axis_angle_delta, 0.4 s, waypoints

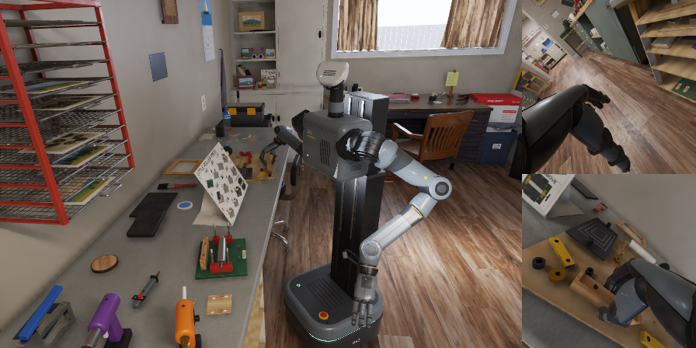R 50 -641 790, 1 -1 -100, 89 -46 1, 34, tips 17 21 123, 26 72 124, 6 72 124, -15 73 121. L 240 435 634, 0 0 -100, -71 -70 0, 96, tips 17 13 122, 29 -106 123, 6 -107 125, -18 -107 121. Base. Camera 902 1078 1568, -38 -83 -41, -90 43 -4

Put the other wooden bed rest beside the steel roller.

right position: 0.0 0.0 0.0; rotation: -0.13 0.06 -0.99 0.5; gripper: 2.4; thumb: 0.0 0.5 0.0; index: 0.0 -0.4 0.0; middle: 0.0 -0.5 0.0; ring: 0.1 -0.6 0.0
left position: 0.0 0.0 0.0
base: 0.0 0.0 0.0
